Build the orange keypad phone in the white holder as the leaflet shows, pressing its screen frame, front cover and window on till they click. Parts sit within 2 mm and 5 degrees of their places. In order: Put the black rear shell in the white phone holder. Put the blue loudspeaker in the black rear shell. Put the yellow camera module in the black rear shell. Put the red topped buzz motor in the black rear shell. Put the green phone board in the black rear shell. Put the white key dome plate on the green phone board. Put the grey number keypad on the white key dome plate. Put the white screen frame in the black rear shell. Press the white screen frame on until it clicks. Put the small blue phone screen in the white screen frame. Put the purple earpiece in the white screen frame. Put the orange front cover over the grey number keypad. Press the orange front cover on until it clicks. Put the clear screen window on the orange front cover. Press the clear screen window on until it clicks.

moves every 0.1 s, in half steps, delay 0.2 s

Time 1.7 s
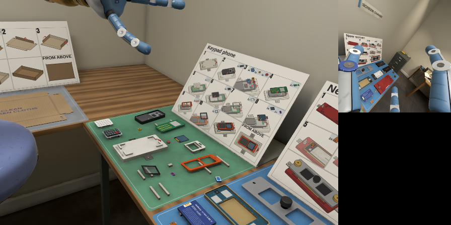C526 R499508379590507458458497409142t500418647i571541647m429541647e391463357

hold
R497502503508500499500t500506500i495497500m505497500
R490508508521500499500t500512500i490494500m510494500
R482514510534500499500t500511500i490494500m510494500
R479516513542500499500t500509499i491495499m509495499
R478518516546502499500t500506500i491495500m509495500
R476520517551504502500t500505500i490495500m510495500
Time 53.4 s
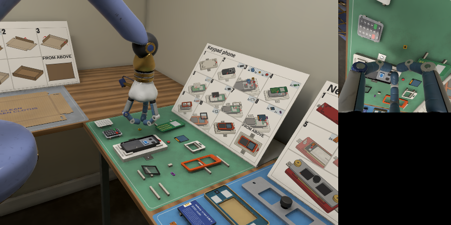C526 R486605450499600499593501537014t500484633i513507633m487508633e433491417

R495518516
R497506505
R500500500500500500500
hold
hold
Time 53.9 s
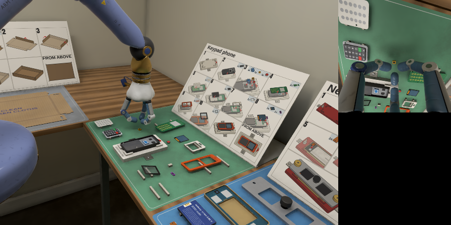C526 R484609457500600500596500527016t500484633i514508633m486508633e433494421

R499512498
R499522498
R502526499
R502526499
R501524497
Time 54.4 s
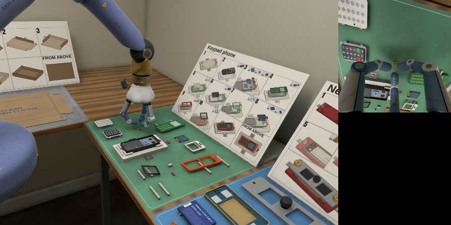C526 R484612457499600500596501527016t500484633i514508633m486508633e434496422

R500518500
R500510500
hold
hold
Rt500503500i497499500m503498500
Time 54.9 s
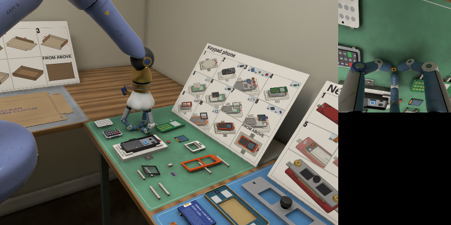C526 R485617457500600500596500527016t500484633i514508633m486508633e436499423

Rt500505500i495497500m505497500
Rt500505500
Rt500505500i495497500m505497500
Rt500505500i495497500m505497500
Rt500501499i497498498m503498498
Rt500502497i496498496m504498496
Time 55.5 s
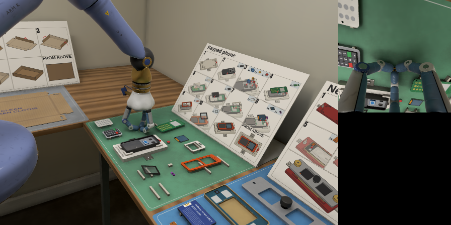C526 R485617457500600500596500527006t500489633i509505634m490506634e435498423

hold
hold
R500498500
R500492500
R500486500
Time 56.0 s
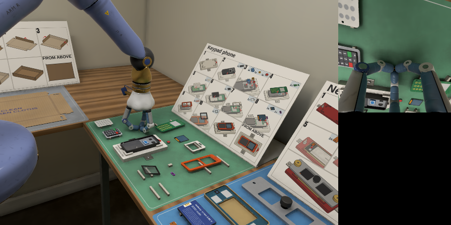C526 R485617457500600500596500527005t500489632i509505633m491505632e435499423

R500482500
R500480500
R500480500
R500480500
R500480500
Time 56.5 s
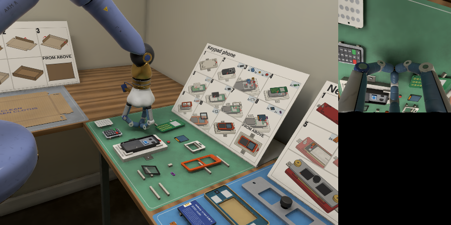C526 R485613457500600500596500527005t500489632i509505633m491505632e434496422

R500486500
hold
hold
R510486480500506500500
R521472457500514500500
